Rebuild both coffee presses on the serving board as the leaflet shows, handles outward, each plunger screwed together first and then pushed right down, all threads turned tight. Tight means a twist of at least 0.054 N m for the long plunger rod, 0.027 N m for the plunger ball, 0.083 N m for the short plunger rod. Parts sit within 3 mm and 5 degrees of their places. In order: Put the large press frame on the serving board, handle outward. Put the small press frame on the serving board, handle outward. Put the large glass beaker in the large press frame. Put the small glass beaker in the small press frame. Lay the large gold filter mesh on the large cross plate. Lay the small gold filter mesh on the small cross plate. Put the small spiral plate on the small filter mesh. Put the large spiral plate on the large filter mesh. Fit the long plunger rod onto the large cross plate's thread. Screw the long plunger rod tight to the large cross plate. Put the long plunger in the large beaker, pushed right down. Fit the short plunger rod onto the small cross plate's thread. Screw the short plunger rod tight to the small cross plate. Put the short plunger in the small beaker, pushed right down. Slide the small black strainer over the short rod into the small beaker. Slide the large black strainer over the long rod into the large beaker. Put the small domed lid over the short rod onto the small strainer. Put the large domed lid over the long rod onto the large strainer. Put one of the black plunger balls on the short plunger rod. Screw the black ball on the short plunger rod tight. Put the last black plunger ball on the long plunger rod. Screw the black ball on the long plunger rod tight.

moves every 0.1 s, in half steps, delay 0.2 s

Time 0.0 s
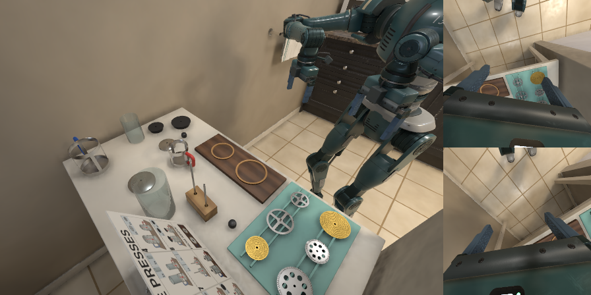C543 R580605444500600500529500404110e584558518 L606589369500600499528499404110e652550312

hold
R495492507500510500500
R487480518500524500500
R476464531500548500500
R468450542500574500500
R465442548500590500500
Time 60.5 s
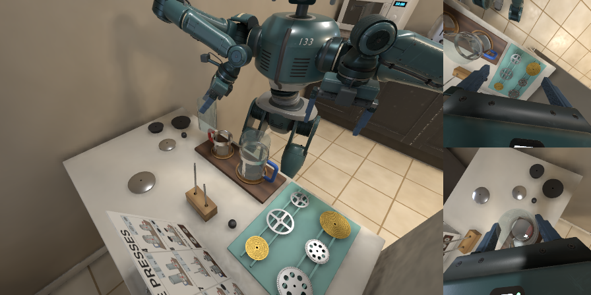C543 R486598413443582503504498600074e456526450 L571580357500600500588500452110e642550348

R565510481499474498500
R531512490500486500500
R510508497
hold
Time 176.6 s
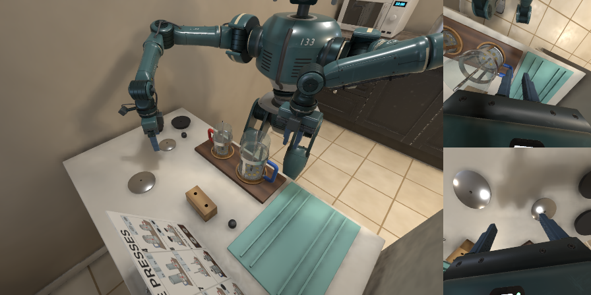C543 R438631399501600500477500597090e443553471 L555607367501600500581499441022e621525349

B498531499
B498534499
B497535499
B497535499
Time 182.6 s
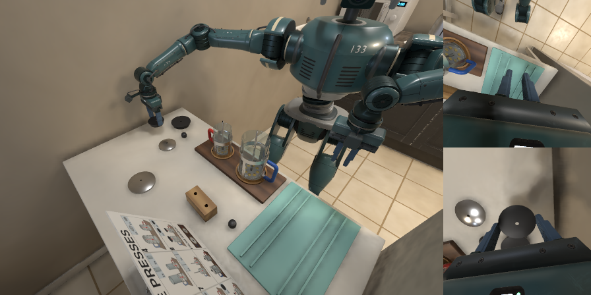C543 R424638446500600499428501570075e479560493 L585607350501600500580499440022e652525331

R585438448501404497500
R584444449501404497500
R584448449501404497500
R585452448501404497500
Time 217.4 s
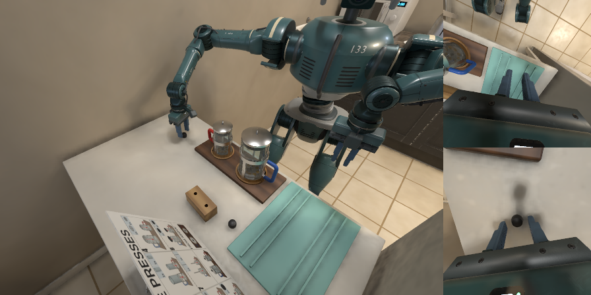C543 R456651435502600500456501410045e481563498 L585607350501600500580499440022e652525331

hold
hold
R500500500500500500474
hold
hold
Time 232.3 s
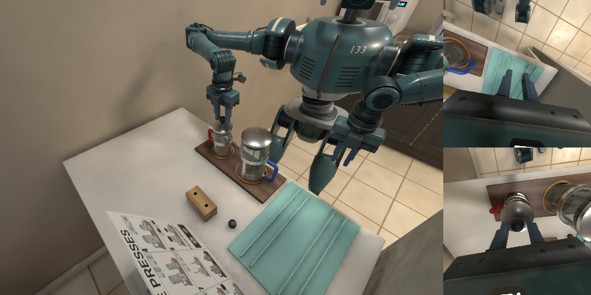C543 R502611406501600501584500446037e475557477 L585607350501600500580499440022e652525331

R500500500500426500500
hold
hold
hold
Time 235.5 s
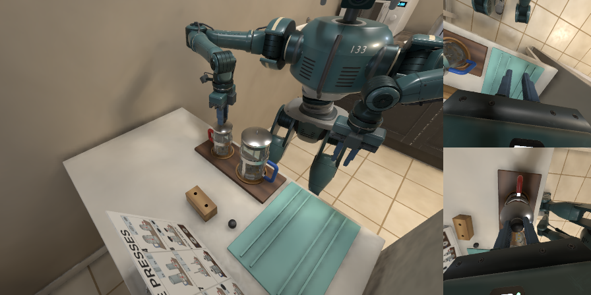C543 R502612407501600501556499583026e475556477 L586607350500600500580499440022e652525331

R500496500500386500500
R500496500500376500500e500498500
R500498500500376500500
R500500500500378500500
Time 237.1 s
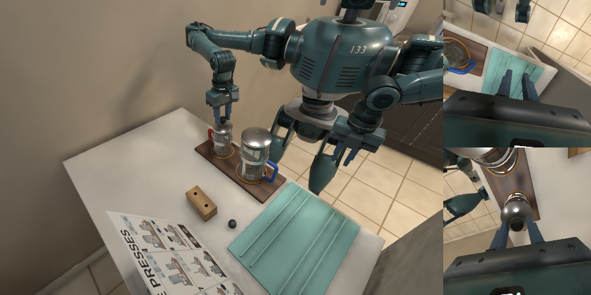C543 R502611407501600501428501430037e475556477 L585607350500600500580500440022e652525331

R500500500500378500500
R500500500500378500493e500498500
R500500500500376500500
R500500500500384500500
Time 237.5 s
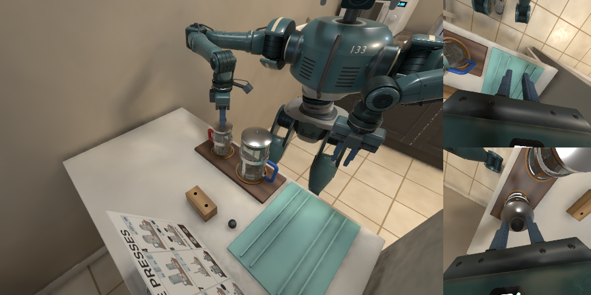C543 R502611407501600501509501400037e475558477 L586607350501600500580499440022e652525331

R500500500500426500500
hold
hold
hold
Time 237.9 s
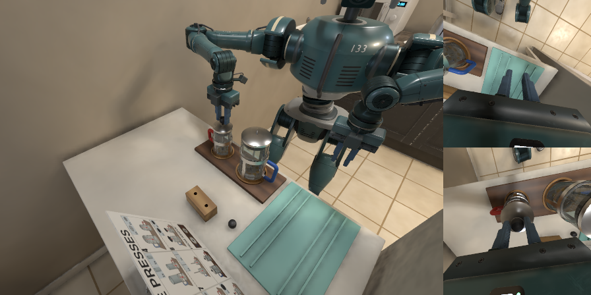C543 R502611407501600501576500434030e475558477 L585607350501600500580499440022e652524331

R500502500500550500488
R500504500500600500500e501494502
R500504500500620500500
R500504500500622500500
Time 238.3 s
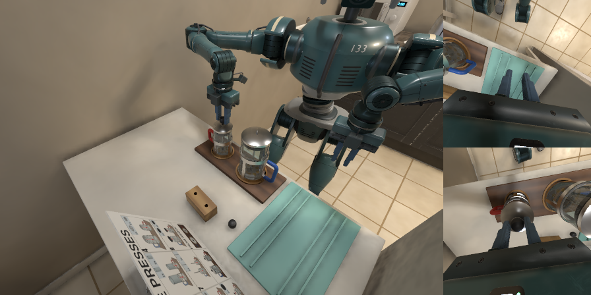C543 R502611407501600500567500426030e474558477 L585607350501600500580499440022e652524331

R500504500499622498500
R500504500499622498500
R500504500500624500500e500496500
R500504500500624500500
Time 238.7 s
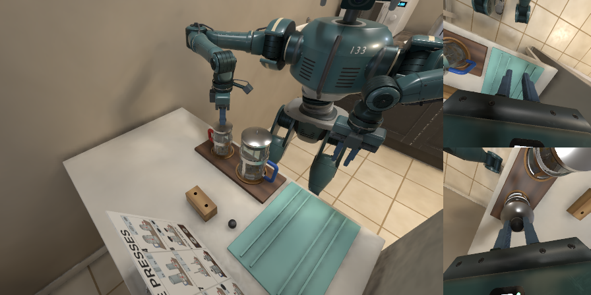C543 R502611407501600501486501401026e475557477 L586607350500600500580499440022e653525331

R500504500500622500500
R498504501500622500500
R500504500500622500500e500500500
R500504500500624500500
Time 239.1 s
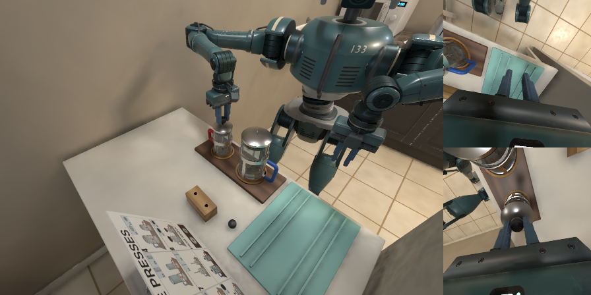C543 R502611406501600501413501450026e475557477 L586607350500600500580500440022e652525331

R500504500500624500500
R498504501500622500500e502496499
R500504500500622500500
R500504500500622500500
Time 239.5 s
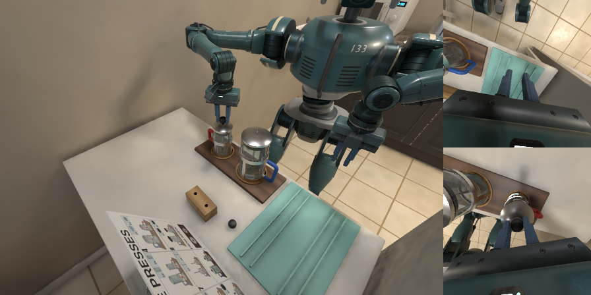C543 R502611406501600500407501537026e475557477 L586607350500600500580499440022e652524331

R500504500500622500500
R500504500502622499500e499498498
R500504500502622499500
R500504500500624500500
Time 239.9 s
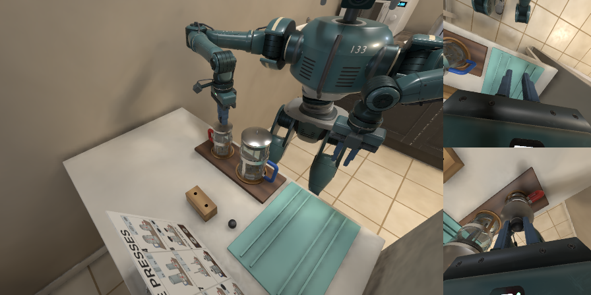C543 R502611406500600500470500596026e475557477 L586607350501600500580499440022e652525331

R500504500500624500500e501496502
R500504500500606500511
R500504500500522500500
R500500500500432500500
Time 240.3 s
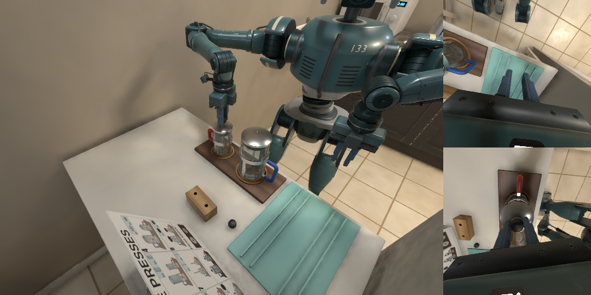C543 R502611406500600500557499582026e475556477 L586607350501600500580499440022e652525331

R500496500500388500500
R500496500500378500500
R500498500500378500500e500498500
R500498500500378500500
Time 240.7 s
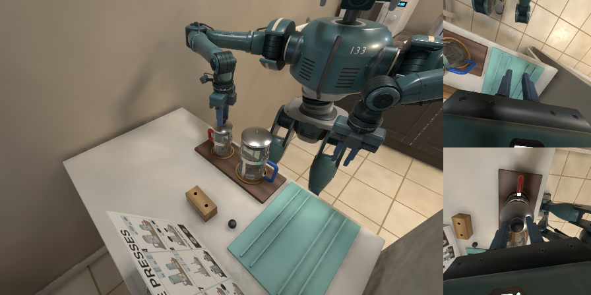C543 R502612406500600500535499594037e475557476 L586607350501600500580499440022e653525331

R500500500500378500500
R500502500500378500500
R500500500500378500500e500498500
R500500500500378500500
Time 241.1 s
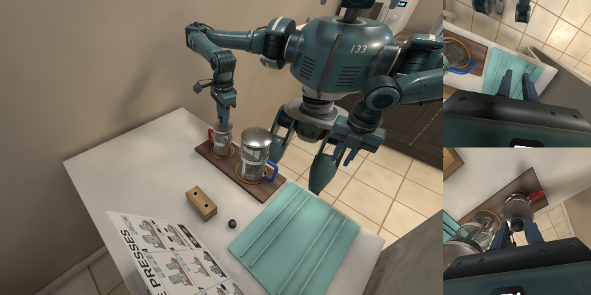C543 R502611406501600501448500585037e475557476 L585607350500600500580500440022e652525331

R500500500500376500500
R500500500500376500500
R500500500500378500500e501494502
R500500500500378500500
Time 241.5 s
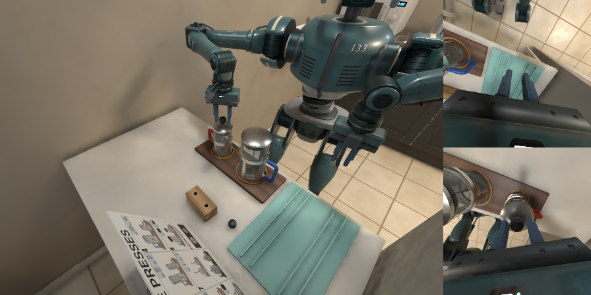C543 R502611406501600501401500513037e474557476 L585607350501600500580499440022e652524331

R500498500500378500500
R500500500500376500500
R498502501500378500500
R500500500500378500500
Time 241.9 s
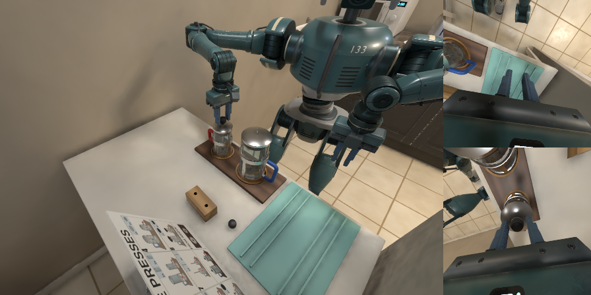C543 R502611406500600501428501430037e475557476 L586607350501600500580499440022e652525331

R500500500500378500500e501494502
R500500500500378500500
R500500500500378500500
R500500500502376499500
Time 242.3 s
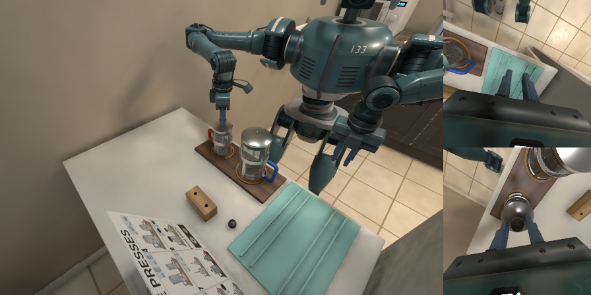C543 R502611407500600500510500400037e475557477 L586607350501600500580499440022e652525331

R500500500500376500500
R500500500500378500493
R500500500500378500500e500496500
R500500500500384500500
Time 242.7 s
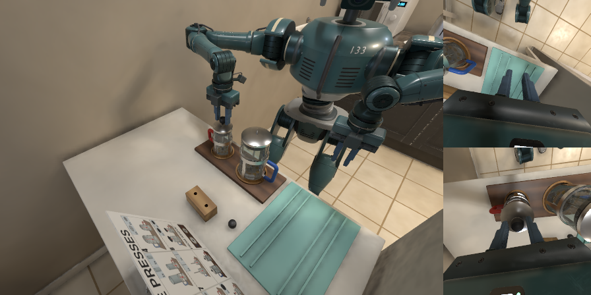C543 R502611406501600500584500446037e475558477 L585607350501600500580499440022e652525331

R500500500500426500500
hold
hold
hold
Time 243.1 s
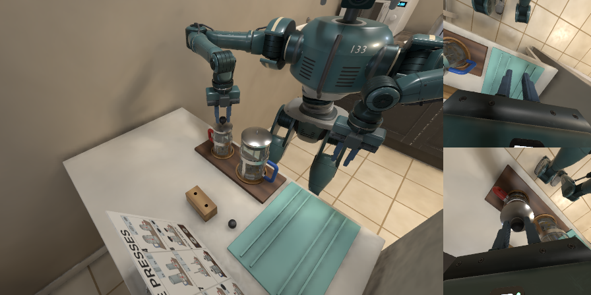C543 R502611407501600501598499518030e475558477 L585607350500600500580500440022e652525331

R500502500500550500489
R500504500500600500500
R500504500500620500500
R500504500500622500500e500498500
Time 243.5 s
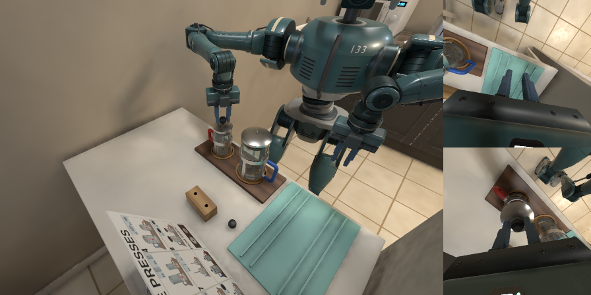C543 R502612407501600501600499507027e475558477 L586607350501600500580499440022e652525331

R500504500500624500500
R500504500500624500493
R500504500500622500500e501496502
R498504501500622500500
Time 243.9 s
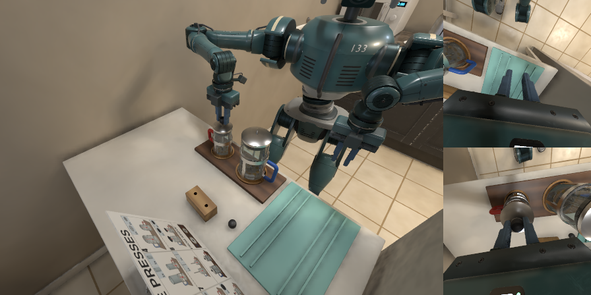C543 R502612406501600500568500427026e475558477 L585607350500600500580499440022e652524331

R498504501500622500500
R498504501500624500500
R500504500500624500500
R500504500500622500500e500494500
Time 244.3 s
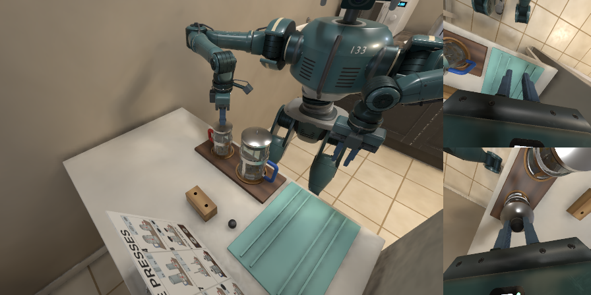C543 R502612406500600500486500401026e475557477 L586607350501600500580499440022e652525331

R500504500500622500500
R500504500499624498500
R498504501499624498500
R498504501500624500500
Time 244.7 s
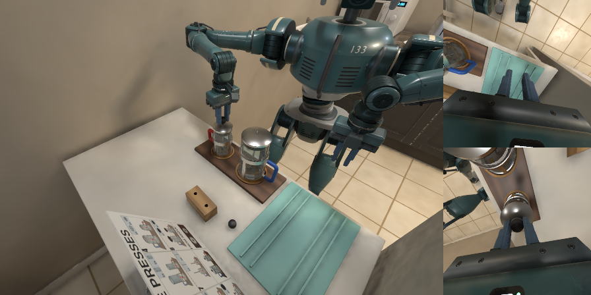C543 R502612406500600500414500450026e475557476 L586607350500600500580500440022e652525331

R501504502502622499500e500496500
R501504502502622499500
R501504502500622500500
R500504500500622500500
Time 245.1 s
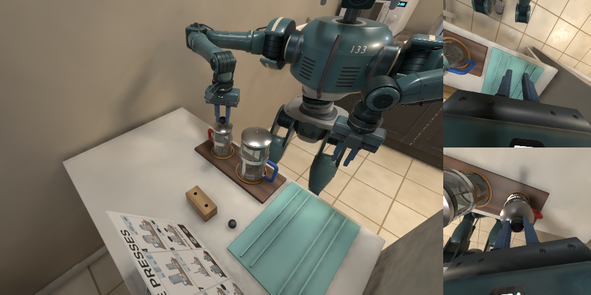C543 R502612406500600500407500536026e475557477 L586607350500600500580499440022e652525331

R500504500501624497500
R500504500501624497500e500498500
R500504500500624500500
R501504502500622500500
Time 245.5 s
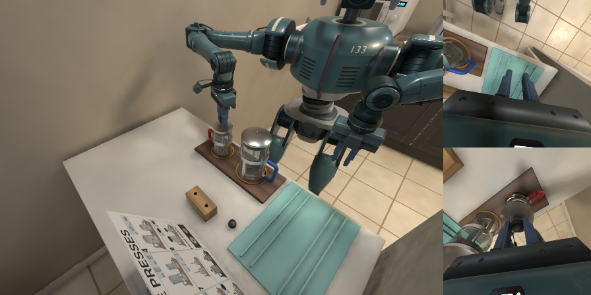C543 R502612406501600500470500595026e475557477 L586607350501600500580499440022e652525331

R501504502500622500500e501498502
R500504500500606500511
R500502500500524500500
R500502500500434500500
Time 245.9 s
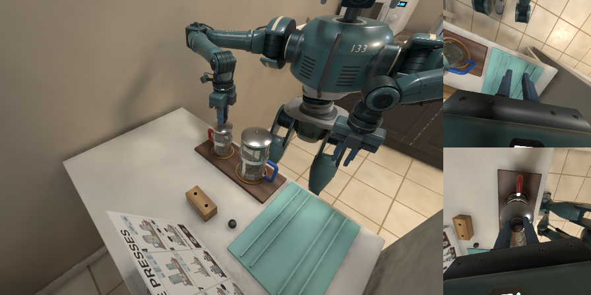C543 R502612407501600500556499583026e475557477 L586607350501600500580499440022e652524331

R500498500500388500500
R500496500500378500500e501496497
R500496500500378500500
R500498500500376500500
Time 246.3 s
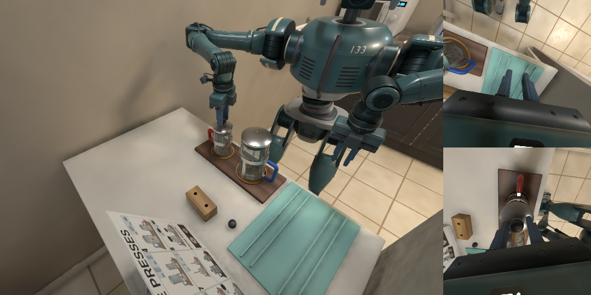C543 R502612407501600500535499594037e475557477 L585607350501600500580499440022e652525331

R500500500500376500500
R500500500500376500493e500498500
R500500500500378500500
R500500500500394500486
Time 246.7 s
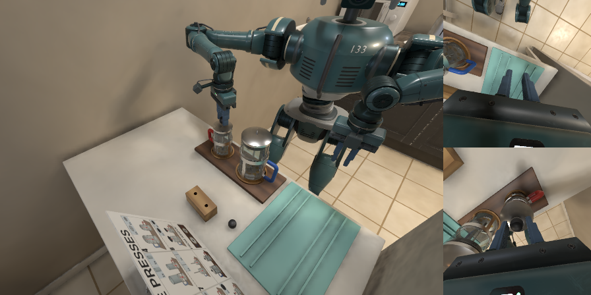C543 R502611407501600501448500586037e475557477 L585607350500600500580499440022e652525331

R500504500500476500500
R500506500500566500500
R500510500500614500500e500500500
R500516500500624500500e500500500
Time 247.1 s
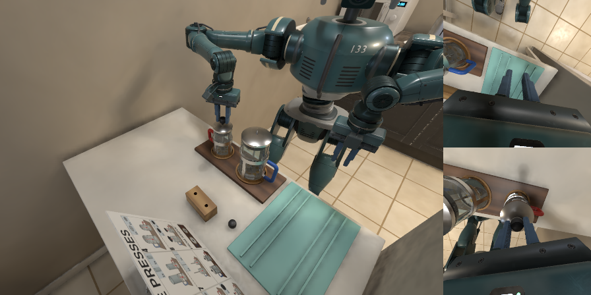C543 R502611407500600501408500540026e475557476 L586607350500600500580499440022e652524331

R498520501500626500500e500500504
R499522503499626498500e502502504
R499520503501626497500
R499516503502626499500
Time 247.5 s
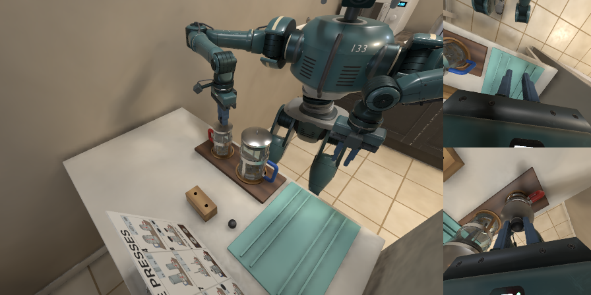C543 R502612406500600500469500595026e475557477 L586607350500600500580499440022e652525331

R499514503502626499500
R499514503502618499500
R499514503502576499500
hold
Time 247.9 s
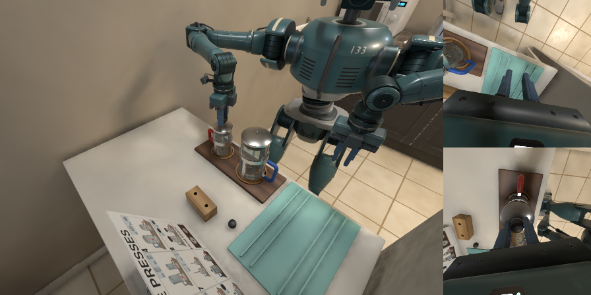C543 R502613406500600500555500583026e475557477 L586607350500600500580499440022e652525331

R498512501501508497500
hold
hold
R501502502
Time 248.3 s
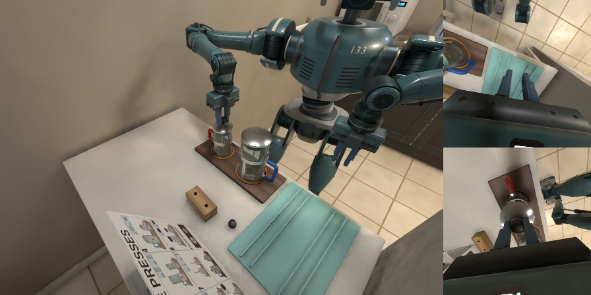C543 R502613406500600500579500561026e475557477 L586607350500600500580500440022e652525331

R501492502502494499511
R500492500502452499500e499494498
R500496500500406500500e501492497
R500500500500384500500
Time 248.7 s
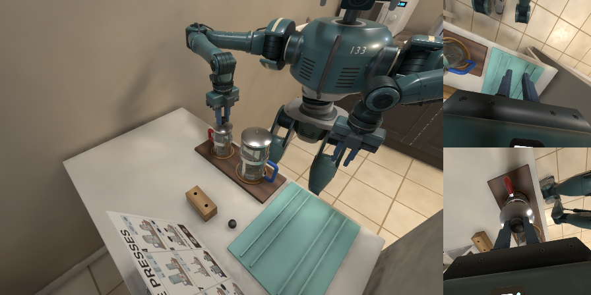C543 R502612406501600500578499562029e475557477 L585607350501600500580499440022e652525331

R498498501500378500500
R500498500500376500500
R501500502500378500500
R500500500498378501500e501496502
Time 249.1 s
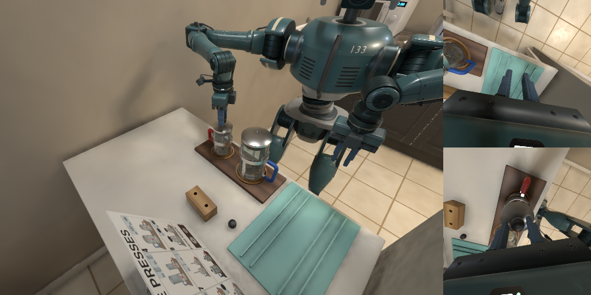C543 R502611406501600501513499599037e475557477 L585607350501600500580499440022e652525331

R500500500498378501493
R500500500500378500500
R500502500500394500483
R500504500500476500500
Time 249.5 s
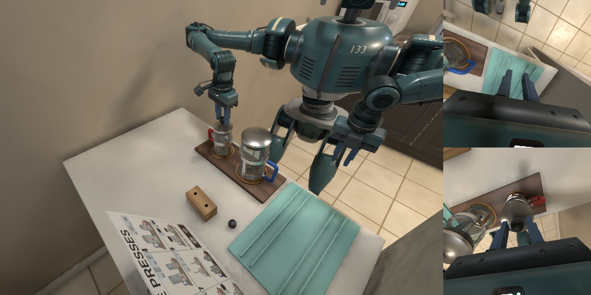C543 R502611406501600500431500572035e475557477 L585607350500600500580499440022e652525331

R500506500500566500500
R500512500500614500500e501498497
R500518500500626500500e500498500
R500522500500626500500e500500500
